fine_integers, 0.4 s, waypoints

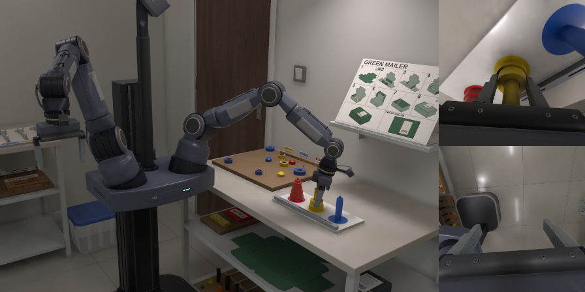R 282 -429 326, 0 0 -100, 0 -100 0, 110. L 484 471 48, -15 -14 -98, 67 -74 0, 48. Base. Camera 1526 -768 754, -77 56 -30, 59 81 1
28155,-42873,32634,-31406,3,30,11000,48441,47074,4810,28520,10963,-2969,4845,0,0,0

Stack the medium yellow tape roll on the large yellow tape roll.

28170,-42875,32631,-31403,2,15,11000,48434,47115,4842,28521,10961,-2979,6045,-7,-1,2
